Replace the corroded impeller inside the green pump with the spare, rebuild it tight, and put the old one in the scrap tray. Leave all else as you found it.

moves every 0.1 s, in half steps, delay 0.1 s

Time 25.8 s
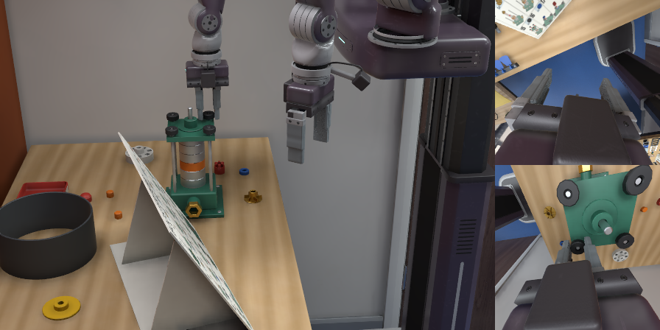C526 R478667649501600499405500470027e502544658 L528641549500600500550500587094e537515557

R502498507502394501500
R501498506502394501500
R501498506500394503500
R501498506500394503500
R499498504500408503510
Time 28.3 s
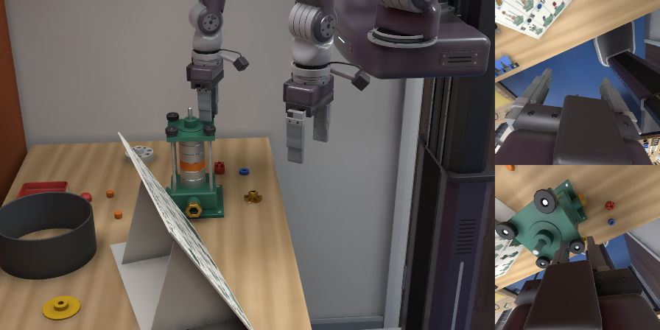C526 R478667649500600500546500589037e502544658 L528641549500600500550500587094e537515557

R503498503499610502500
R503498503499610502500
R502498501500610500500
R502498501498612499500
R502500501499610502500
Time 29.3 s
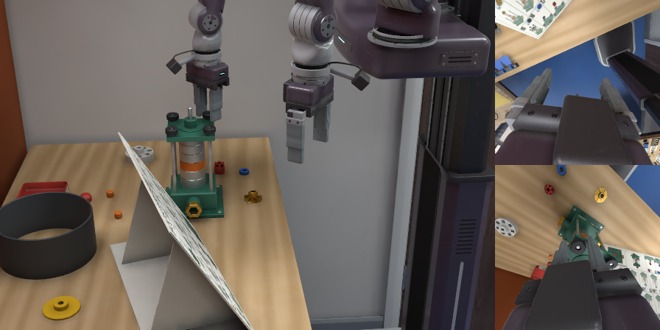C526 R478666649500600500562500421037e502544658 L528641549500600500550500587094e537515557

hold
hold
R503498503499452502463
R503498503499408502500
R500498503500390500500
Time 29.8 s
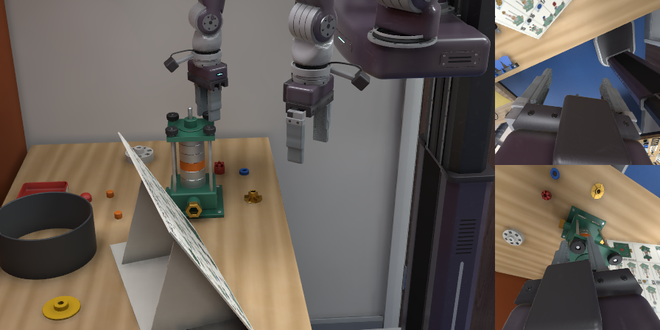C526 R478666649500600500575500434028e502544658 L527641549500600500550500587094e537515557

R503498503502388501500
R503498503502388501500
R503498503500388500500
R503498503500388500500
R503498503500390500500
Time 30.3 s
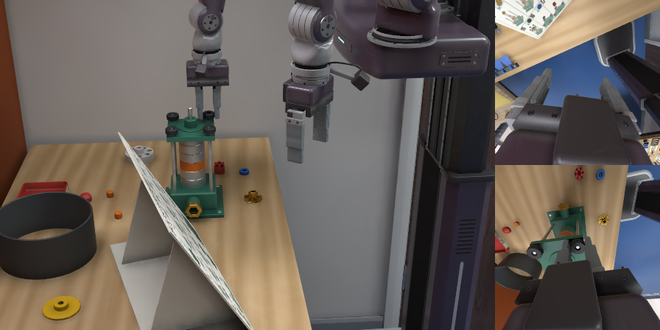C526 R478666649500600500595500530028e502544658 L527641549500600500550500587094e537515557

R503498503500390500500
R503498503500388500500
R503498503500390500500
R503498503500388500500
R503498503502388501500
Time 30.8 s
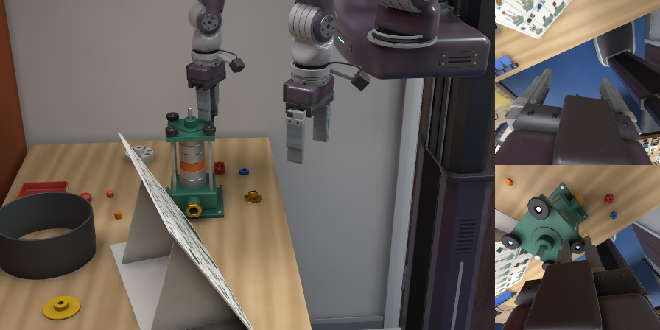C526 R477666649500600500524500597028e502544659 L527641549500600500550500587094e537515557

R503498503500388503500
R503498503500390500500
R505498504500388500500
R505498504500388500500
R505498504502390501500
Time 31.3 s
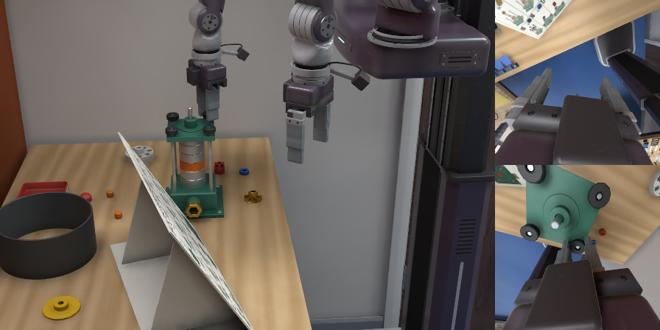C526 R477666649500600500429500570028e503544659 L527641549500600500550500587094e537515557

R503498505502388501500
R503498505502390501500
R502498504502390501500
R502498504502390501500
R502498504502388501500
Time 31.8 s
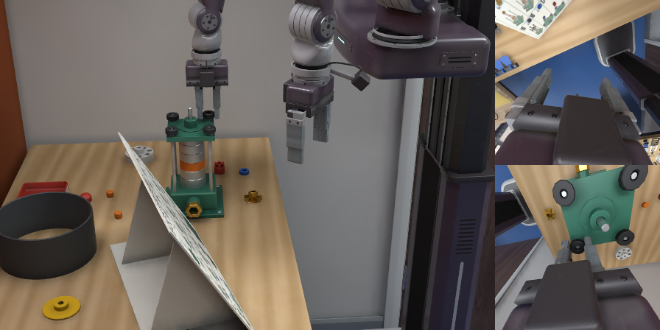C526 R478666649501600500403501476028e503544659 L528641549500600500550500587094e537515557

R502498504500388503500
R502498504500390503500
R502498504499390502500
R502498504499390502500
R502498504499404502510
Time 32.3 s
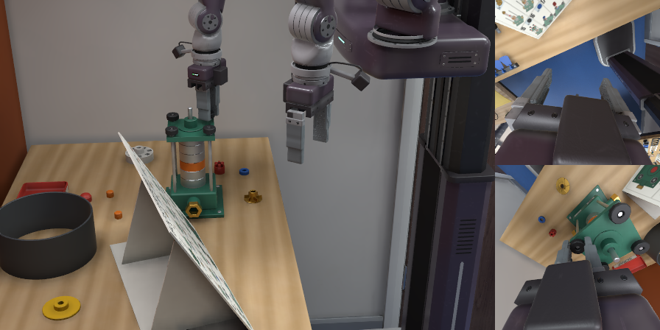C526 R478666649501600500470501405028e503544658 L528641549500600500550500587094e537515557

R502500504499478502509
R500500503499562502500
R502498501500604500500
R502498501500612500500
R502498501500612500500
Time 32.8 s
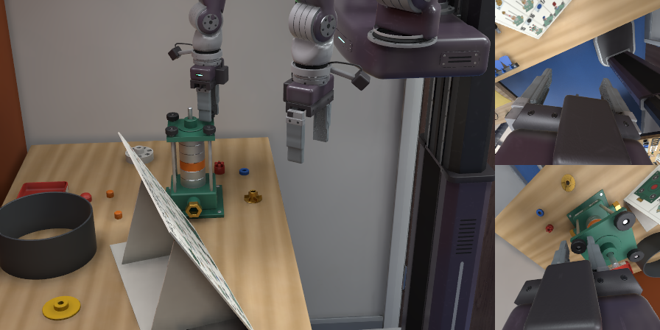C526 R478666649500600500450500414037e503544659 L528641549500600500550500587094e537515557

R502498501500612500500
R502498501500610500500
R502498501500612500500
R502498501500610500500
R502498501500610500500
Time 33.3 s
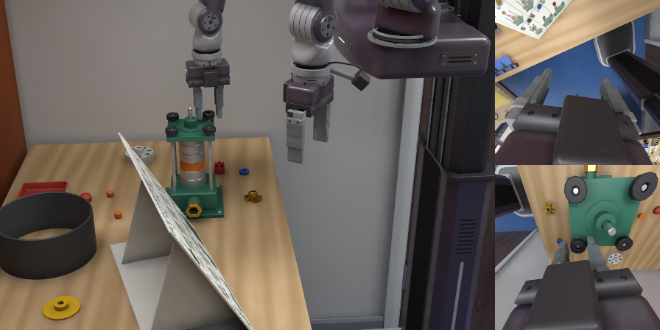C526 R478666649500600500400500499037e503544658 L528641549500600500550500587094e537515557

R502498501500610500500
R502498501497612500500
R502498501497610500500
R502500504500612500500
R502500504500612500500
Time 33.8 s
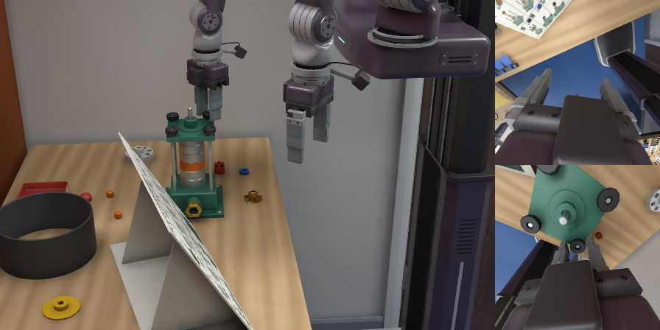C526 R478666649500600500447500585037e503544659 L528641549500600500550500587094e537515557

R502498501500612500500
R502498501498610499500
R502498501498610499500
R503498503500610500500
R503498503500612500500
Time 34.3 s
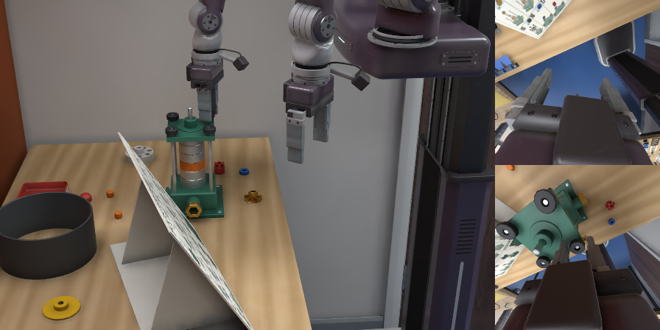C526 R478666649500600500545500589037e503544658 L528641549500600500550500587094e537515557

R502498501500612500500
R502500501500610500500
R502500501499612502500
R502498501499612502500
R503498503500610500500
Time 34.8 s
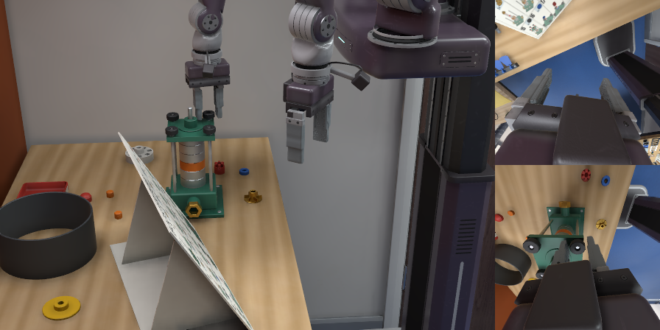C526 R478666649500600500600500507037e503544658 L527641549500600500550500587094e537515557

R503498503500612500500
R502498501500610500500
R502498501500602500500
R502498501500566500500
hold
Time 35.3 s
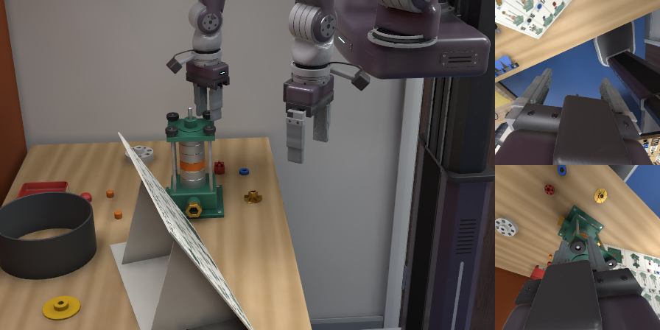C526 R478666649500600500562500422037e503544658 L528641549500600500550500587094e537515557

R502498501499504502500
hold
hold
R503500503500454500463
R503500503500408500500
